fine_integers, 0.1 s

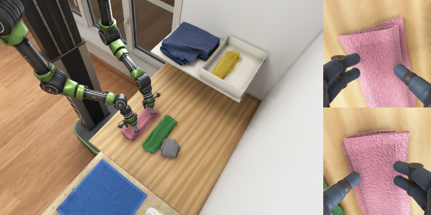R 444 -21 55, 0 -1 -100, -100 7 0, 46, tips 0 -33 146, 12 31 146, -12 31 147. L 436 150 56, 0 0 -100, 95 -30 0, 47, tips 0 33 146, 12 -32 147, -12 -31 147. Base. Camera 903 -365 1241, -30 42 -85, 76 65 5
44357,-2111,5539,21319,-22920,154,4626,0,-3251,14558,1151,3106,14644,-1151,3063,14684,43592,15031,5600,25309,18579,35,4682,0,3253,14583,1151,-3162,14703,-1152,-3116,14685,0,0,0

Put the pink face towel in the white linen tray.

44341,-2107,3516,21325,-22932,151,4623,0,-3303,14558,1152,3115,14637,-1152,3092,14683,43664,15061,3634,25223,18683,17,4639,0,3247,14590,1151,-3155,14711,-1151,-3084,14639,-4,5,3
